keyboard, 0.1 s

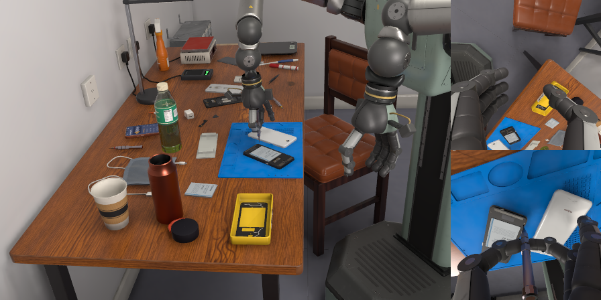R 49 704 1355, 9 100 -3, 31 0 95, 5, tips 0 -13 129, 23 81 144, 0 10 131, -23 81 144. L 245 553 862, -16 98 -8, -90 -18 -40, 52, tips 0 36 145, 23 -34 146, 0 -34 146, -23 -34 146. Base. Camera 770, -4 49 87, 100 8 0

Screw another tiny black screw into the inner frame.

R> a1 w1 q12 x5 L> x1
